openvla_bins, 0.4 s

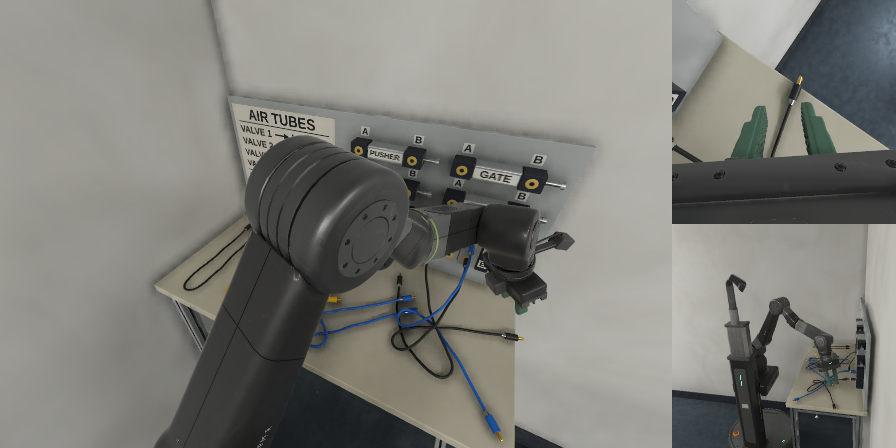R 370 159 599, 41 67 62, 22 59 -78, 32. Base. Head -63 37. Camera 1417, 0 -80 -60

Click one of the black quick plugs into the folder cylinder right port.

133 168 148 128 154 148 75 128 128 128 128 128
